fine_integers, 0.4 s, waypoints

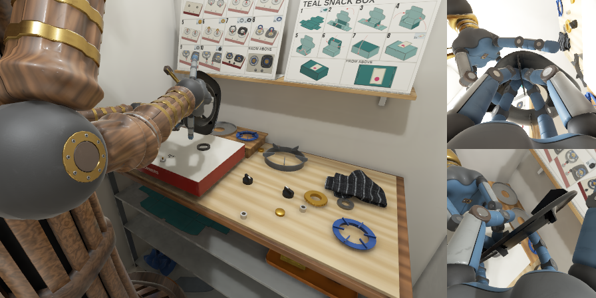R 461 -250 1128, 93 21 -30, 19 -98 -11, 42, tips 0 -30 179, 146 0 158, 0 31 179, -145 0 158. L 436 -225 1067, -40 -91 9, -37 7 -93, 0, tips 0 10 177, 10 -2 177, -1 -10 177, -10 2 178. Base. Camera -374 -473 1362, 88 11 -47, 12 -99 -1
46096,-24983,112815,-23772,-1241,-17226,4174,0,-3025,17869,14602,-29,15761,21,3109,17914,-14535,33,15794,43625,-22458,106709,-407,-18029,18284,29,0,1027,17712,1004,-164,17747,-92,-962,17737,-1040,224,17777,0,0,0

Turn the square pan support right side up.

45358,-25270,112992,-23775,-1250,-17236,7086,0,-4396,17870,14597,-30,15781,-41,4573,17846,-14570,43,15763,43623,-22484,106761,-475,-18035,18333,0,0,-2472,14713,-3796,437,12847,-55,3848,12979,3857,-418,12978,1,6,4
